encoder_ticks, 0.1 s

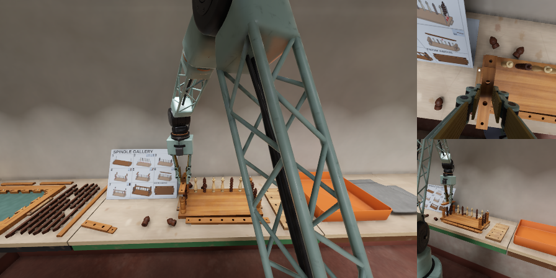R joints -6 22 107 0 51 26, 705 75 1022, 0 0 -100, -33 -94 0, 27. Torso joints 11. Base. Head -21 20. Camera 67 177 1482, 88 -34 -34, -36 -93 0
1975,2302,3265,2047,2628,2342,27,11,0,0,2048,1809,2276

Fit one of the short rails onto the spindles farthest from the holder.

1976,2306,3272,2048,2616,2341,0,11,0,0,2048,1809,2276
